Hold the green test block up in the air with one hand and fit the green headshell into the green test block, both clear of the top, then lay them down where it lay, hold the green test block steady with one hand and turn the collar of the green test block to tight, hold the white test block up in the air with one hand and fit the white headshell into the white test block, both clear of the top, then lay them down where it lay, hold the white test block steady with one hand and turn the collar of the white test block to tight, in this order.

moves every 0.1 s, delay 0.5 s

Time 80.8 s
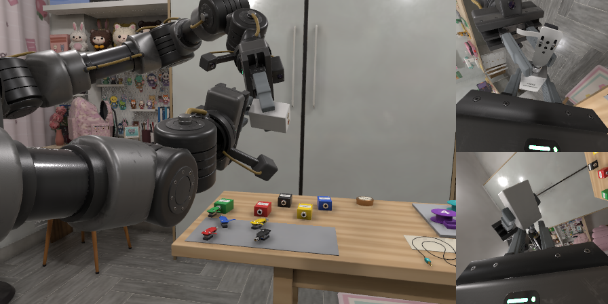C508 R506505402535487593476595522027e449504284 L515509394514571431516567573040e463467488

R500501499481497507473
R500500500490499504500
hold
R500501500
R500501500501500499500
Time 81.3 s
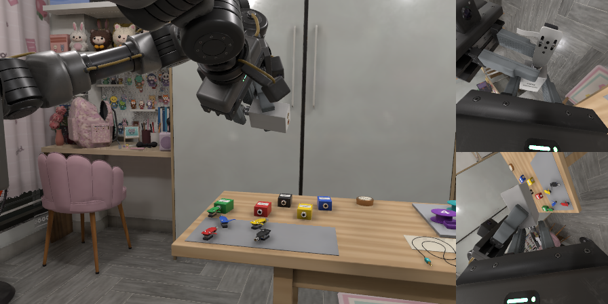C508 R506506401521555581455579458027e446463297 L515509394514571431516567573040e462468488

R500501501507501497500
R500500501514502495500
R500500501523503492500e509532456
R500499500529504490500
R500499501533505490500
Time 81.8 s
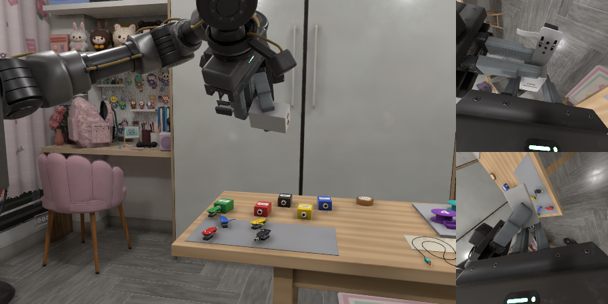C508 R506506400515569571452567444015e444456308 L515509394513571431516567573040e463468488

R500498501534505489500
R500498502534505489500e505578481
R500498502534505489500
R500498501535505489500e498582509
R500498500534506488500
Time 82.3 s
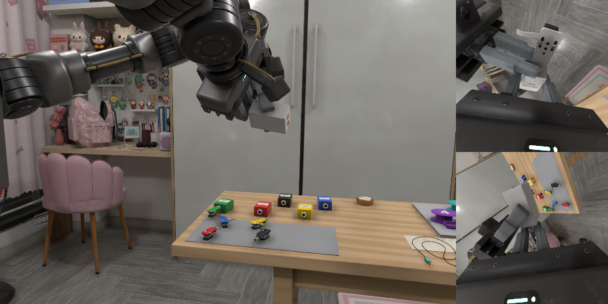C508 R506505401525544586459586468015e447468292 L515509394513572431516567573040e463468488

R500499500531506489500
R500499500526505491500
R500500500521503493500 L499499500
R499500499515503495500
R499500499508502498500
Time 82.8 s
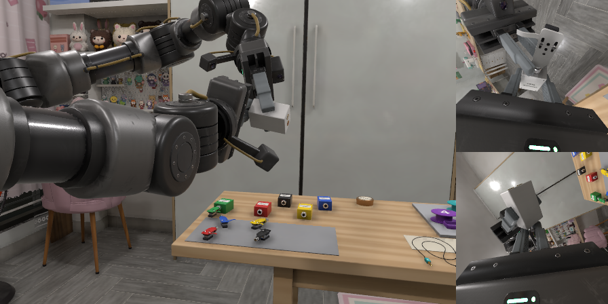C508 R506504401536483592478594526015e449507284 L515509394514572432516566573040e463467488

R500500500503501500512
hold
R500501500
hold
hold
